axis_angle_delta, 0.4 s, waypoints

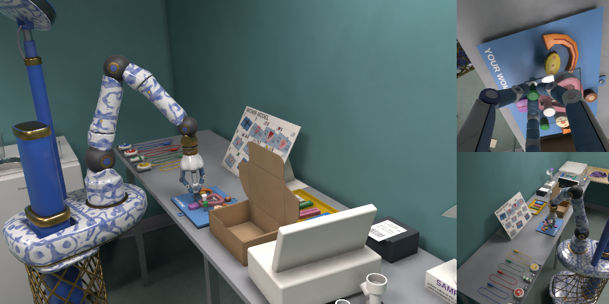R 309 -230 953, 1 -2 -100, 48 -88 2, 14, tips 0 -14 146, 13 7 147, -13 8 147. Base. Camera -632 -1475 1657, 63 70 -34, 73 -68 -5

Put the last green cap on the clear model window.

position: 0.1 0.0 -0.9; gripper: 0.0; thumb: 0.0 1.0 -0.5; index: -1.3 -0.6 -0.7; middle: 1.4 -0.7 -0.7
base: 0.0 0.0 0.0
